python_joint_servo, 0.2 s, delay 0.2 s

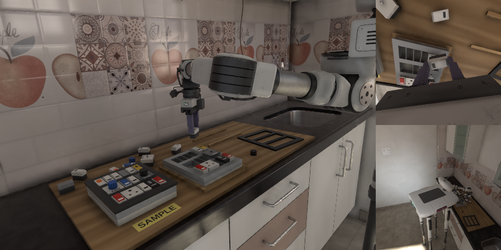R joints -60 102 87 107 77 90 -59, 715 44 953, -1 0 -100, 20 -98 0, 44. Torso joints 616. Base. Camera 223 789 1219, 55 -79 -27, -83 -55 -7
arm.servo_j([-1.043, 1.780, 1.517, 1.867, 1.352, 1.565, -1.026])
arm.gripper.move(0.044)
torso.move(0.616)
base.move(0.000, 0.000, 0.000)

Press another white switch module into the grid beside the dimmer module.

arm.servo_j([-1.239, 1.845, 1.525, 2.020, 1.300, 1.500, -1.697])
arm.gripper.move(0.030)
